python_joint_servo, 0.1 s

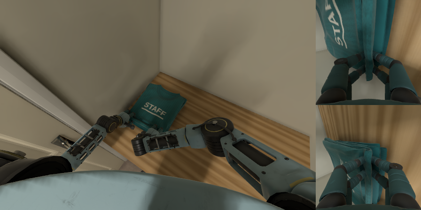R joints 51 -11 -120 71 24 -87 -47, 369 48 878, 58 -24 -78, -72 30 -62, 4, tips 19 -10 129, 19 10 130, -19 11 130, -19 -9 129. L joints -15 28 -16 100 25 -39 -5, 441 222 878, 58 -24 -78, -72 30 -62, 4, tips 19 11 129, 19 -9 129, -19 -9 129, -19 11 130. Torso joints 897. Base. Head 8 58. Camera 121 11 1583, 52 7 -85, 14 -99 0
right.servo_j([0.882, -0.188, -2.086, 1.234, 0.422, -1.510, -0.828])
right.gripper.move(0.004)
right.move_thumb(0.019, -0.010, 0.129)
right.move_index(0.019, 0.010, 0.130)
right.move_middle(-0.019, 0.011, 0.130)
right.move_ring(-0.019, -0.009, 0.129)
left.servo_j([-0.258, 0.497, -0.279, 1.749, 0.444, -0.679, -0.090])
left.gripper.move(0.004)
left.move_thumb(0.019, 0.011, 0.129)
left.move_index(0.019, -0.009, 0.129)
left.move_middle(-0.019, -0.009, 0.129)
left.move_ring(-0.019, 0.011, 0.130)
torso.move(0.897)
base.move(0.000, 0.000, 0.000)
head.move(0.140, 1.012)

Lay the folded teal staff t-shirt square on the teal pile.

right.servo_j([0.884, -0.183, -2.083, 1.250, 0.425, -1.509, -0.828])
right.gripper.move(0.017)
right.move_thumb(0.019, -0.019, 0.131)
right.move_index(0.019, 0.019, 0.131)
right.move_middle(-0.019, 0.019, 0.131)
right.move_ring(-0.019, -0.019, 0.131)
left.servo_j([-0.264, 0.501, -0.276, 1.760, 0.440, -0.696, -0.085])
left.gripper.move(0.017)
left.move_thumb(0.019, 0.019, 0.131)
left.move_index(0.019, -0.019, 0.131)
left.move_middle(-0.019, -0.019, 0.131)
left.move_ring(-0.019, 0.018, 0.131)
head.move(0.142, 1.012)
